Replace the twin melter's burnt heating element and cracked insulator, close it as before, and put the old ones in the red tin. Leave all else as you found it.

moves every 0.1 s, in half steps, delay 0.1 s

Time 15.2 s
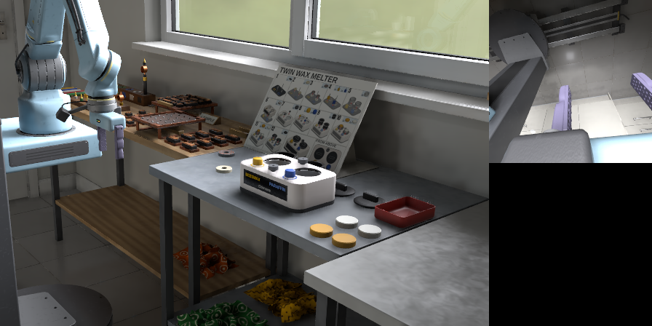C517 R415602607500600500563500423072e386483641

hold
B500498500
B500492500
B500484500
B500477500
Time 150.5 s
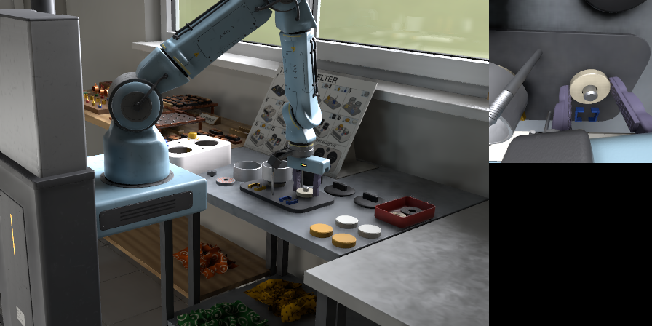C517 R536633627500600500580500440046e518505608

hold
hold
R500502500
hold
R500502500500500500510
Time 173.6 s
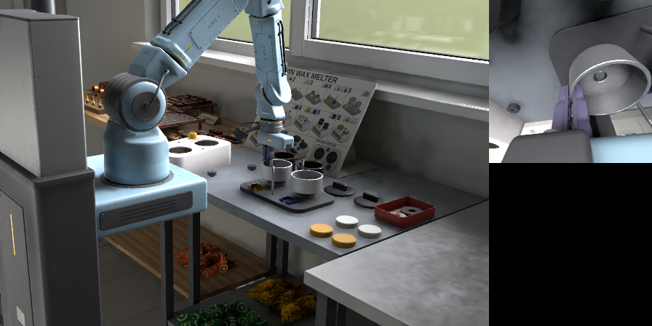C517 R517625653495600495563499422003e501498630

R500500500
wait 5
R498500500500500500510
R498500500500500500506
hold
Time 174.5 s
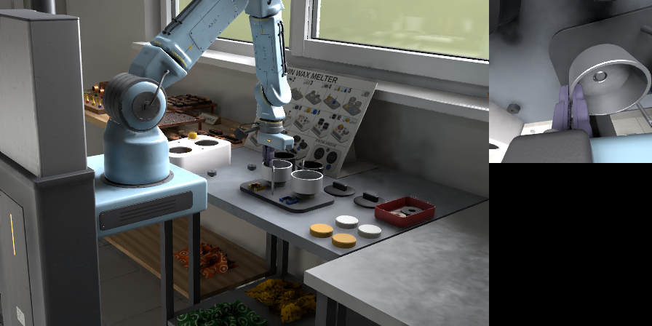C517 R517625653495600495563499422003e501498630

hold
hold
hold
hold
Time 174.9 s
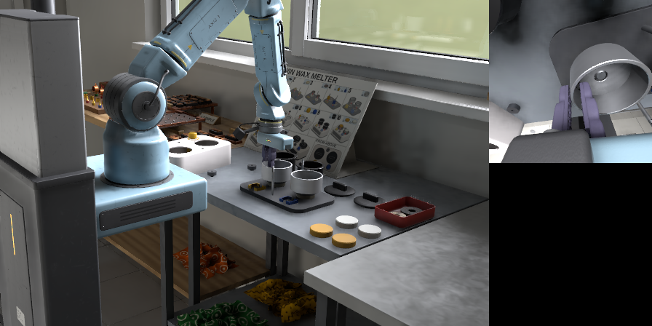C517 R516625653495600495563499422012e501498630

hold
R500492502
R500468504506500494500
R496446506510502490534
R485438515508512492500
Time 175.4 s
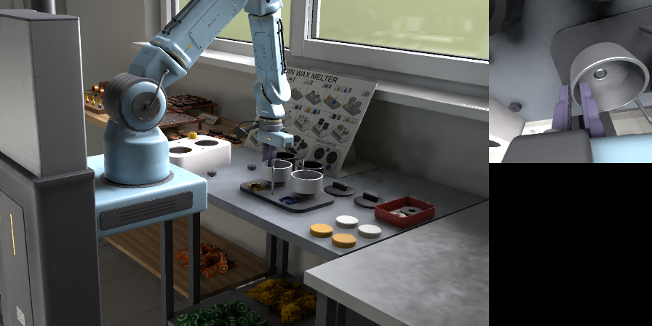C517 R516620654498600498562500422012e497493627

R469446527502524498500
R450468544500540500500
R432488555500554502500
R425500564500560502500
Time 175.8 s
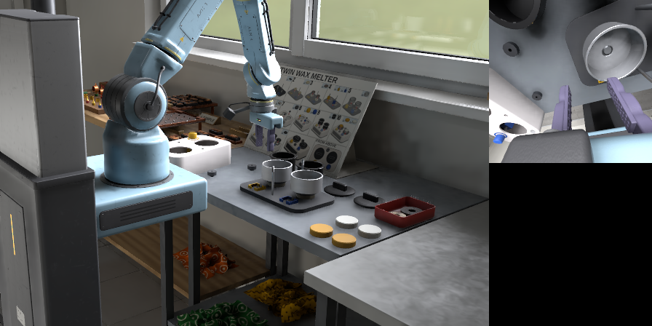C517 R508611661500600500543500410046e485487631

R425504564500562500500
R423504566500562500500
R421504568500564502500
R423504566500564502500
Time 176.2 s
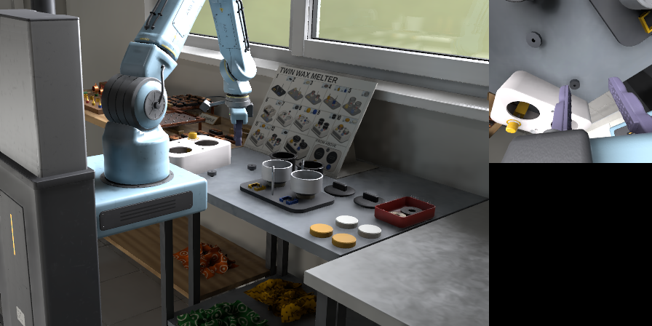C517 R492611675500600500497500400046e470488644

R421504564500564500500
R421504564500562500500
R425504562500558502500
R440506551500548502500
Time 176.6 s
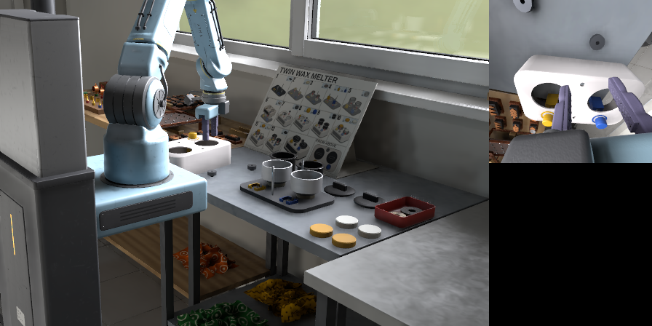C517 R477612688500600500457500410046e457490652

R456506536500536500500
R479504517500518500500
R494500504
hold
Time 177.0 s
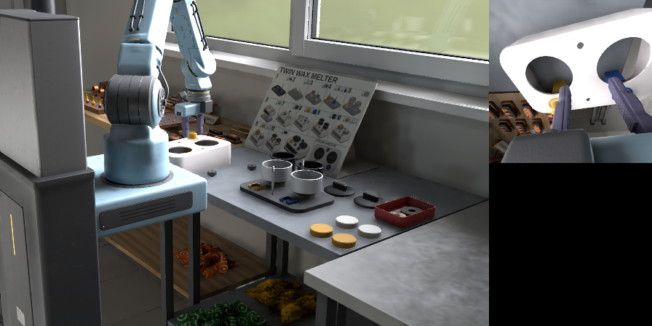C517 R467613696500600500434500425046e447493657

hold
R500526500500500500500
R502550500500502500500
R502552500
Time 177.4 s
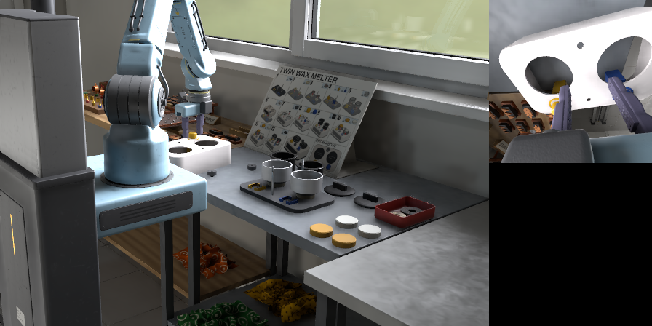C517 R467615696500600500434500425046e447494658

R500534498
R498516496
R498506496
R498500498
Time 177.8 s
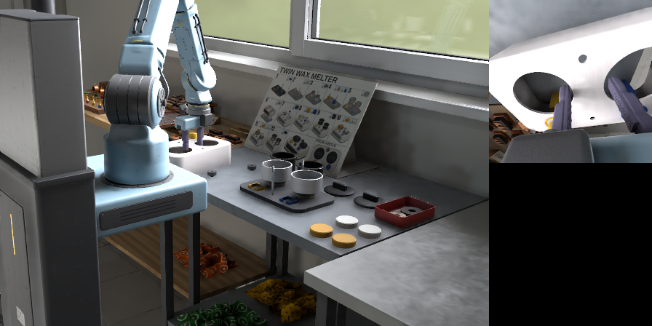C517 R467623695500600500433500426046e449499662

hold
R498500500500500500481
hold
hold
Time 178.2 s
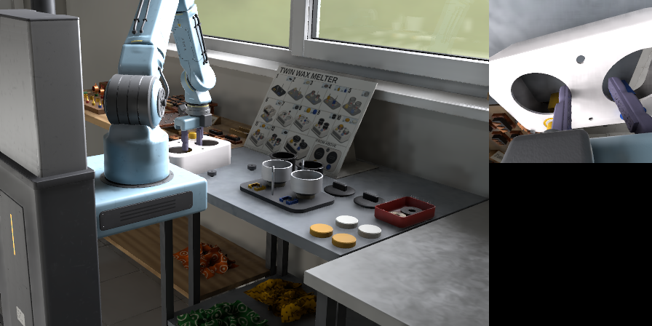C517 R467623695500600500433500426043e449499662

hold
hold
hold
hold
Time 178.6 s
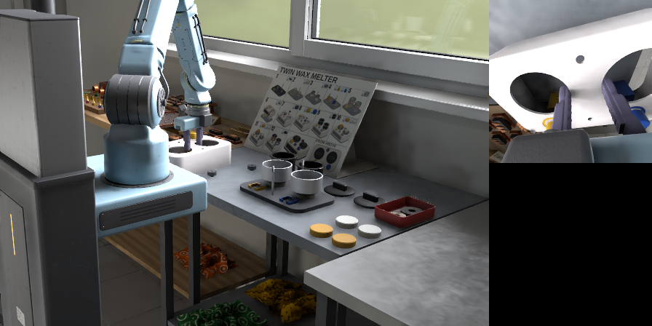C517 R467623695500600500433500426037e449499662

hold
R500474500
R500446500e492464466
R500418500
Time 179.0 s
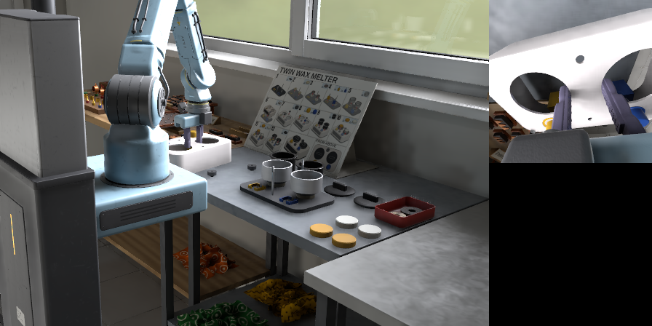C517 R467618695500600500433500426037e448496659

R504402498502498500500
R514408489502492500500
R527432475500482500500
R550458458500470500500
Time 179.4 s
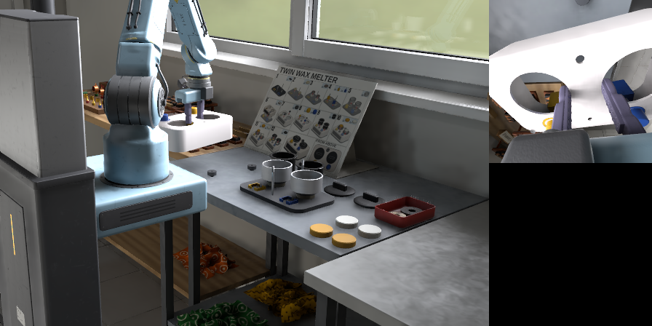C517 R470600692500600500439500421037e447485647

R563476441500460500500
R573484433500454500500
R575486434500454500500
R575484432500454500500
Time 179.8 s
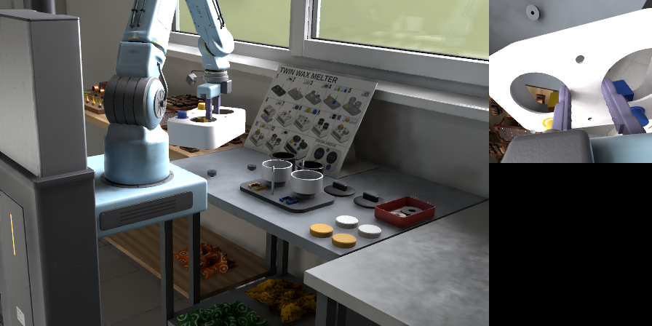C517 R485596679500600500468501405037e458480636

R575486432500452500500
R575486432500452500500
R575486432498454500500
R573484433498454500500
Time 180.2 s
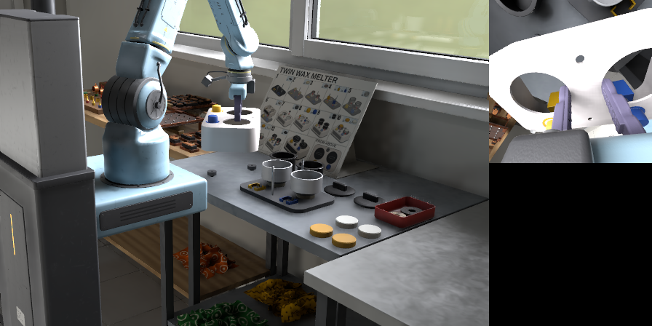C517 R501593664500600500504500400037e468477626

R573484433500454500500
R575486432500454500500
R575486434500452500500
R571488437500454500500
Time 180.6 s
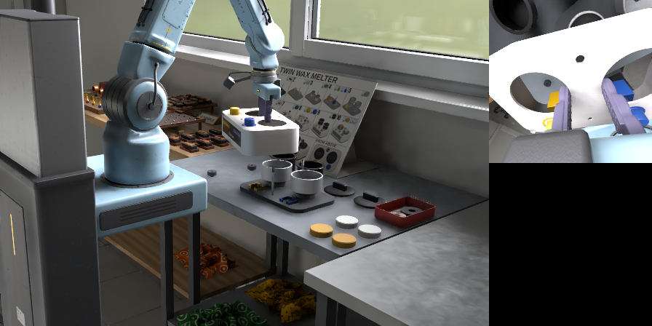C517 R515590651500600500534500406037e474476618

R565496439500458500500
R552522452498468500500
R537548468498478498500
R517570485500488500500
